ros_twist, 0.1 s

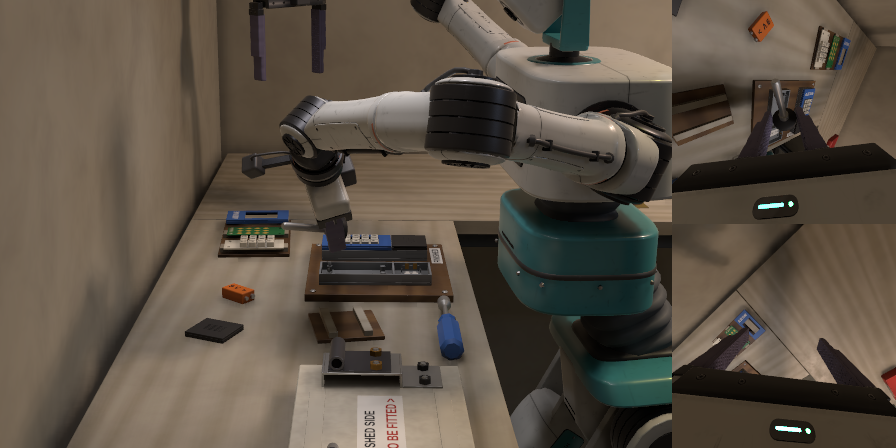R 450 -520 268, -1 0 -100, -78 -63 0, 128. L 398 4 114, -13 -69 -72, 24 -72 65, 44. Base. Camera 471 1493 560, -5 -96 -28, -100 5 0

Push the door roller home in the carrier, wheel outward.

right_twist: {linear: {x: 0.000, y: 0.000, z: 0.000}, angular: {x: 0.00, y: 0.00, z: 0.00}}
right_gripper: {position: 0.128}
left_twist: {linear: {x: 0.004, y: 0.268, z: -0.001}, angular: {x: 0.37, y: 1.16, z: 1.17}}
left_gripper: {position: 0.034}
cmd_vel: {linear: {x: 0.000, y: 0.000}, angular: {z: 0.00}}
